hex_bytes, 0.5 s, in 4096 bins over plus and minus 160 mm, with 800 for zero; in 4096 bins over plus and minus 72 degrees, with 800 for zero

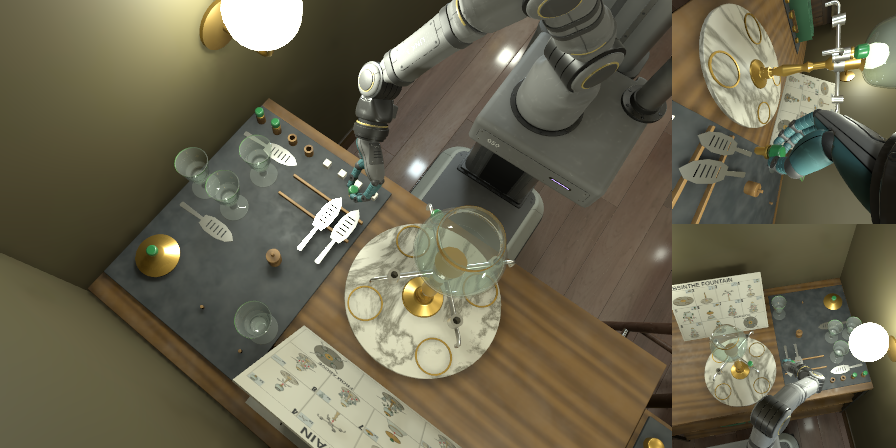R 34 880 395, -50 83 -23, 40 -2 -92, 14, tips 13 27 104, 20 53 105, 6 52 105. Base. Camera 1044, 0 94 34, 100 0 0

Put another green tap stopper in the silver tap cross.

7F27F88177FF804801FFF80080080080080080080080080072B90B800
